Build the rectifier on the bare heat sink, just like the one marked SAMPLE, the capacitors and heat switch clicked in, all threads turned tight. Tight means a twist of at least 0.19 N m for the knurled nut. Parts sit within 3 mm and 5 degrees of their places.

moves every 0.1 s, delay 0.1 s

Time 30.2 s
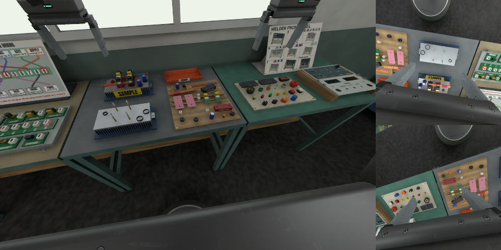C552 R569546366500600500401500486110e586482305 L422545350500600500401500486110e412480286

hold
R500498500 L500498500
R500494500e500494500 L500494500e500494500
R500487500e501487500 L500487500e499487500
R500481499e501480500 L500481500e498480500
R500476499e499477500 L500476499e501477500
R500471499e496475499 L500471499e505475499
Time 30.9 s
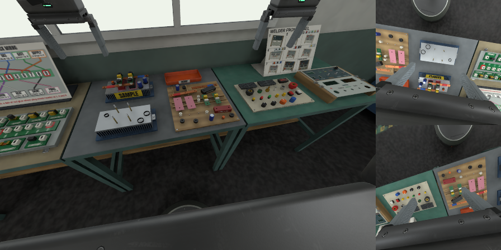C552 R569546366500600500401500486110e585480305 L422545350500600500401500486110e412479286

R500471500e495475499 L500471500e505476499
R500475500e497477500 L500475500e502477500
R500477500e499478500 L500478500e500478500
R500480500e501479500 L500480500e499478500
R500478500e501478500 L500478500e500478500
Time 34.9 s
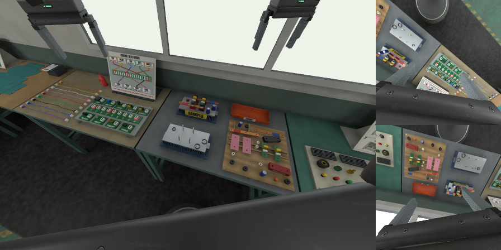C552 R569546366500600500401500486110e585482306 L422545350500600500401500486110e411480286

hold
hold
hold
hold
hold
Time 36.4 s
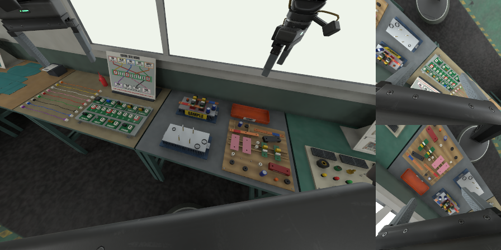C552 R579567362500600500439500421110e603489304 L414546337500600500403500476110e399477274

R520545490500451500500e535529502 L486499450500493500500
R520545489500451500500e533531502 L487499445500494500500
R521545489500451500500e531532501 L489499447499495500500
R521544490500452500500e529533501 L492499453499495500500
R521545491500451500500e528535500 L495500467
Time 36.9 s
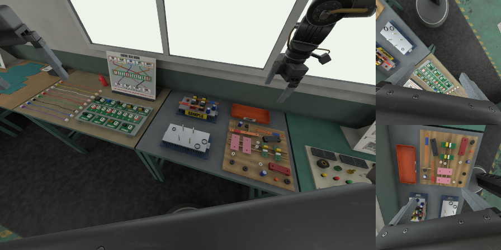C552 R589589357500600500519500402110e619505306 L409545312500600501406500466110e382477255

R520544492500452500500e526535499 L497500480499498500500
R521545492500452500500e525537498 L498500491
R520544492500452500500e522537498
R519540492500457500500e519532496
R515532493500464500500
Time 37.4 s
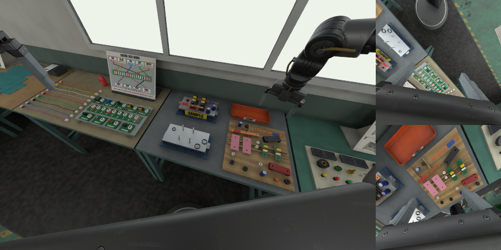C552 R599611353500600500584500446110e630522305 L407545307500600500406500465110e378478250

R510522494501475500500
R506513496501484500500e508515497
R503506498
R501502499500497500500
hold
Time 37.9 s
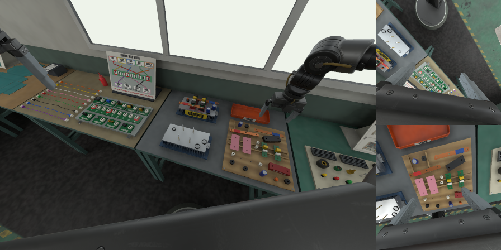C552 R602618351500600500595500470110e634528303 L407546307500600500406500465110e379478250

R500500500
hold
R497502500
R493505500
R487515500
R480528500e492516515
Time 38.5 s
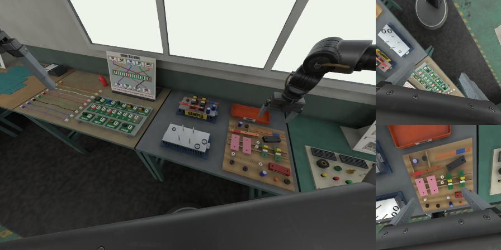C552 R600620351500600500596500471110e633529305 L407546307500600500406500465110e379478250

R474541500500501500460e489526520
R471548500500501500460e485530523
R470551500500500500460e485535522
R470552500500500501460
R470553499
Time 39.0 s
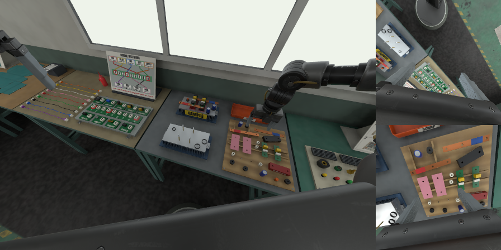C552 R587641351500600500595499470077e625544316 L407545307500600500406500465110e379477250

R470552499
R473548499
R477543500
R483533500
R490522500501500500500
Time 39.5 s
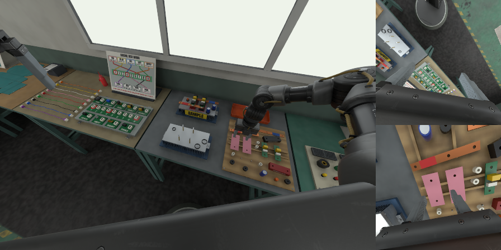C552 R574665351500600499595500470059e614559325 L407545307500600500406500465110e379477250

R495512500 L501500499
hold
hold
hold
R500504499
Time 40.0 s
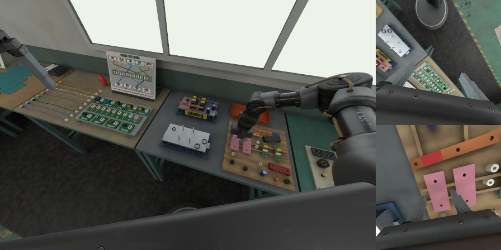C552 R572670351500600500595500470059e612561325 L408545307500600500406500465110e379477250

R500508499e496502502
R500510499
R500508500
R500506499
R500503500
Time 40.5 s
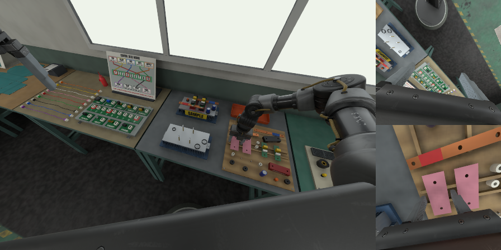C552 R572674351500600500595500470059e611563326 L408546307500600500406500465110e379478250

hold
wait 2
R500499500500500500460
R500499500500500500460
R500500500500500500460
R500500500500500500460
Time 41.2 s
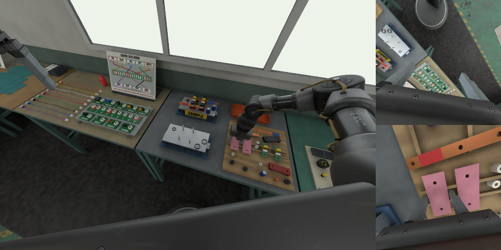C552 R572674351500600500595500470047e611564326 L408546307500600500406500465110e379478250

R500500500500500500490
R500500500500500500490
R499497500500500500490
R498492500
R491484500
R480477501
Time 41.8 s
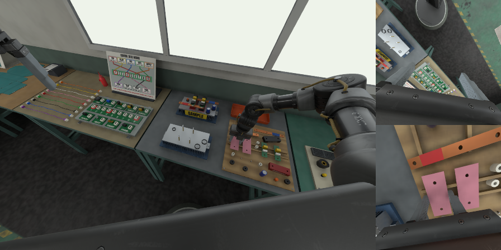C552 R571671351500600500595500470047e611562326 L408546307500600500406500465110e378478250

R467474502
R458474503
R451476503
R448478503
R448480503e459488516
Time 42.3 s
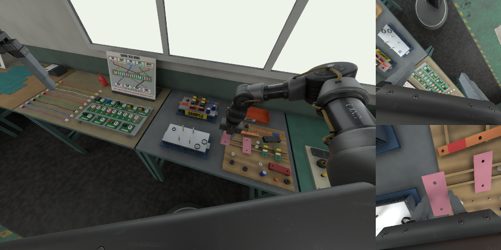C552 R550659352500600500595500470047e598556333 L408546307500600500406500465110e379478250

R448480503e455488516
R448480503e455489514
R447481503e455491510
R448481504e455491508
R447480504e454490506
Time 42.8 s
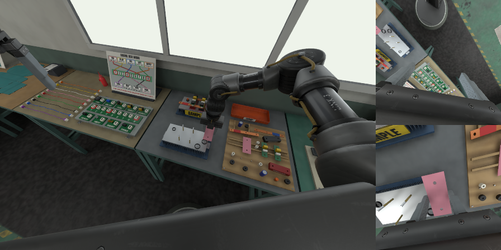C552 R524649354500600500595500470047e575551339 L408545307500600500406500465110e379478250

R448481503e452490503
R448481503
R448484503
R450490503
R457499502
